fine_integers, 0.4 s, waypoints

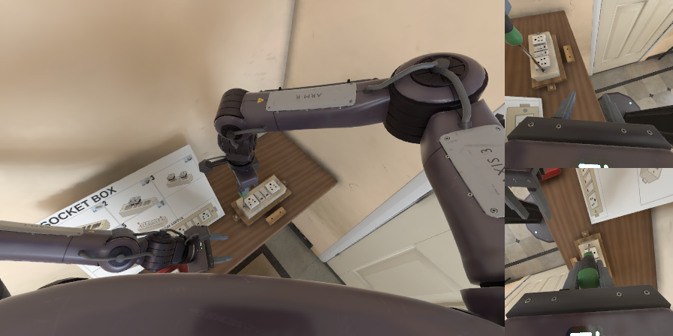R 434 57 206, 0 0 -100, 88 47 0, 29. L 275 96 112, 25 -62 -74, -94 -34 -4, 49. Base. Head 4 57. Camera 125 7 775, 55 4 -84, 7 -100 0
43427,5677,20580,16122,26917,33,2870,27517,9580,11162,21336,-15249,8483,4941,0,0,0,697,9874

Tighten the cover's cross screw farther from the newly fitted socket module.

43458,5787,20452,26423,17003,23,0,27549,9641,11148,21376,-15183,8475,4941,-3,-2,-2,690,9873
